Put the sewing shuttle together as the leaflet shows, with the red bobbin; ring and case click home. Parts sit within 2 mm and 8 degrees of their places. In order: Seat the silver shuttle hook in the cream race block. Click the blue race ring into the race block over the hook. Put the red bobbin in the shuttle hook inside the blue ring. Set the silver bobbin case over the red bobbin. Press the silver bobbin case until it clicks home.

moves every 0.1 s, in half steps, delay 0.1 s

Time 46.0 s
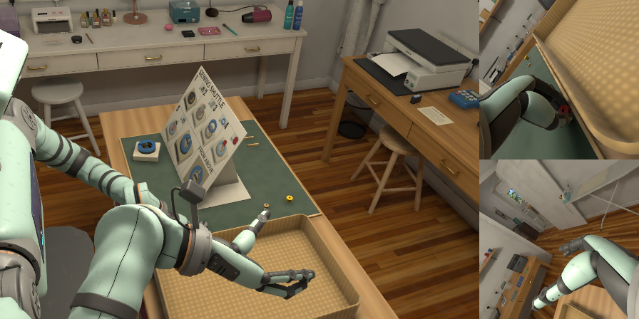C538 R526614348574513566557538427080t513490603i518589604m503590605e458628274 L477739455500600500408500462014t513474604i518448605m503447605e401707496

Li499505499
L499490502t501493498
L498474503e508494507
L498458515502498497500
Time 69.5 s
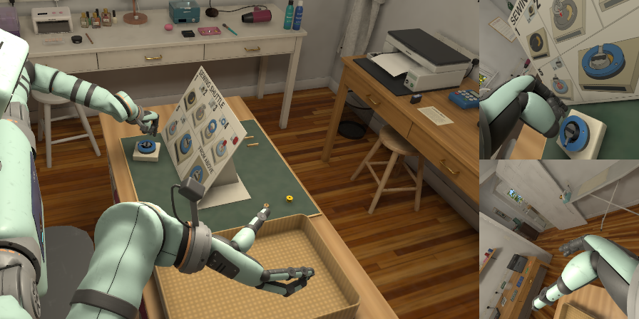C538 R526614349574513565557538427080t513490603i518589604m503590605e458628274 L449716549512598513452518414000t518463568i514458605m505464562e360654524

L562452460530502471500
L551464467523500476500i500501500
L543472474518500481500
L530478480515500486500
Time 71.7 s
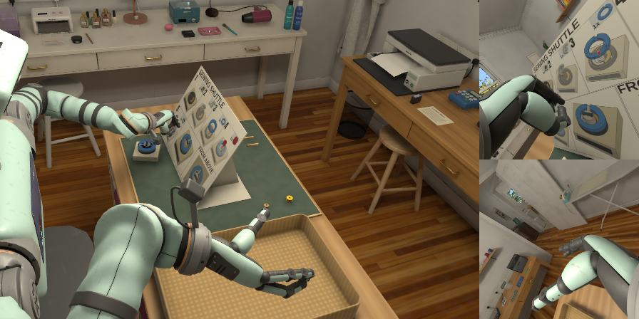C538 R526614348574513566557538427080t513490603i518589604m503590605e458628274 L466704539535586537461550423018t515475597i514433608m504455590e368674522

Lt499527501i502484496m499470509
Lt499513498i503491497m500482500
hold
hold
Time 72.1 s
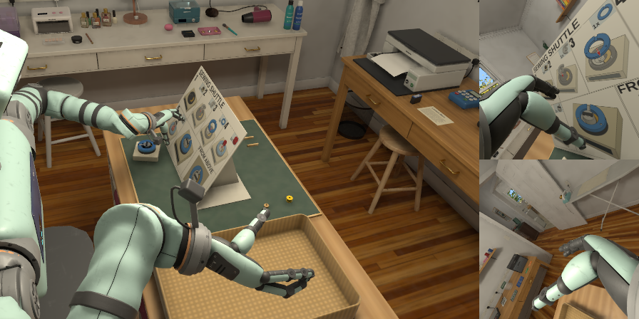C538 R526614348574513566557538427080t513490603i518589604m503590605e458628274 L466704539535586537461550423081t513509604i517414605m504414606e368674522

Lt500501500
hold
hold
hold
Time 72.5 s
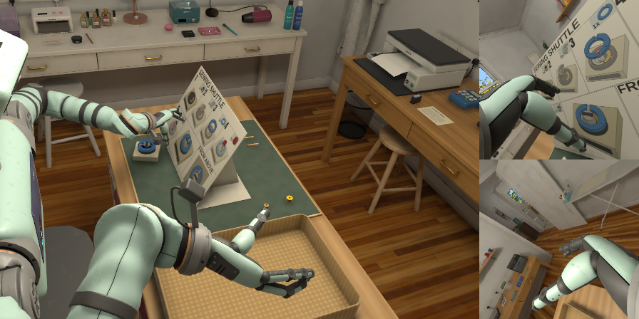C538 R526614348574513566557538427080t513490603i518589604m503590605e458628274 L466704539535586537461550423081t512511603i518414605m504410605e368674522

hold
hold
hold
hold
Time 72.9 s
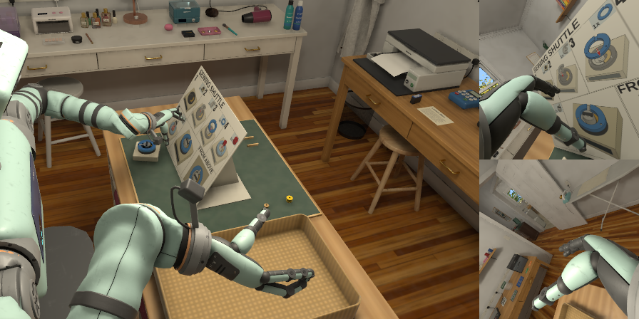C538 R526614348574513566557538427080t513490603i518589604m503590605e458628274 L466704539535586537461550423081t513511603i518414605m504410605e368674522

done
